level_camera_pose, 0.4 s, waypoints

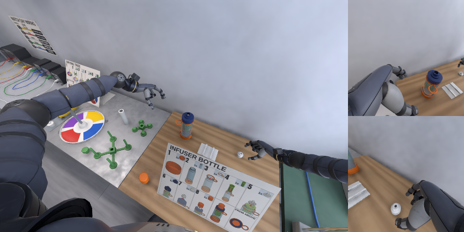R 425 694 335, -53 85 6, 11 0 99, 41, tips 15 8 124, 15 86 126, 6 44 75, -10 41 66, -21 39 60. L -87 479 522, 49 82 -30, -53 0 -85, 80, tips 15 1 124, 23 -94 126, 6 -95 125, -10 -40 66, -22 -39 59. Base. Camera 752, 0 75 66, 100 0 0
R606674334447585506511500599041t500500500i500500500m500500500r500500500l500500500 L478620380549582470447500415080t500500500i500500500m500500500r500500500l500500500 B500500500

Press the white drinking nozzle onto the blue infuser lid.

R602680334447585506511500599034t499506500i500495500
